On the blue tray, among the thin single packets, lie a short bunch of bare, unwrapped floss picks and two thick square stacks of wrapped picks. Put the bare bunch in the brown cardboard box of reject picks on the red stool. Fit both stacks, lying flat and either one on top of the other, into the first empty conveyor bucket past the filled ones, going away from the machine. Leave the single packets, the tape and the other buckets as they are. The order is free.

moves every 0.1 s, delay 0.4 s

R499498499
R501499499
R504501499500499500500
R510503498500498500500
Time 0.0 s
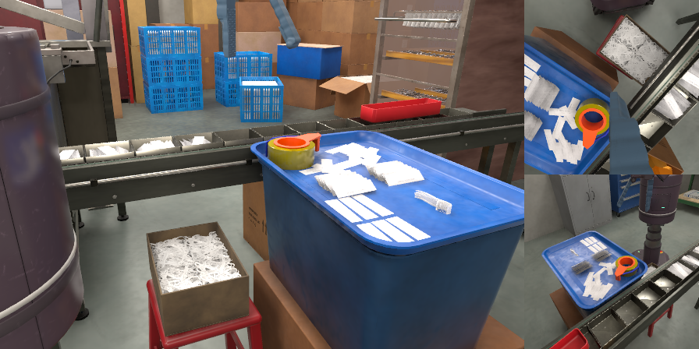C522 R482517461500600500407500537116e459397425

R516506497500497499500e508507504
R522510495500496499500e511510506
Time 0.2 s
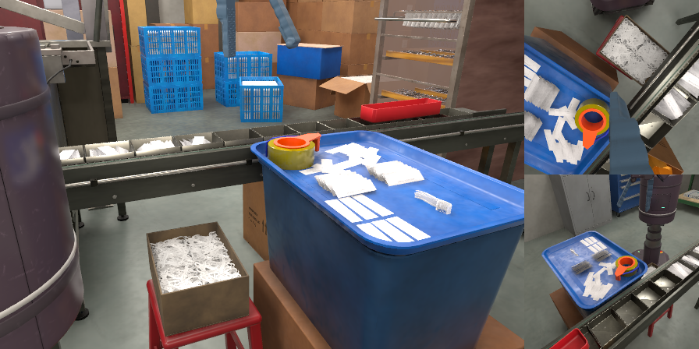C522 R482517461500600500407500537116e460397425

R527513493499494499500e516514505
R531516492499492499500e520517504
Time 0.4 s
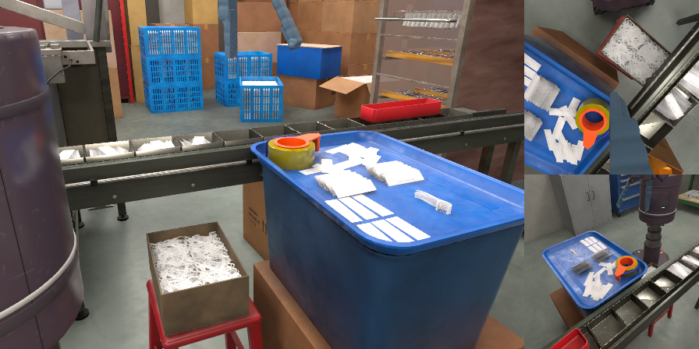C522 R484518460500600500406500535116e461398425

R534520490500491499500e523520504
R537523489500490500500e527523502
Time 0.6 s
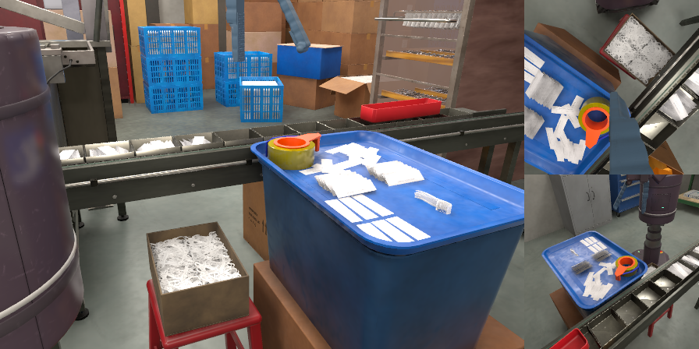C522 R488519460501600500406501533116e462399425

R537526488501488500500e529526500
R535530487501487500500e529529497
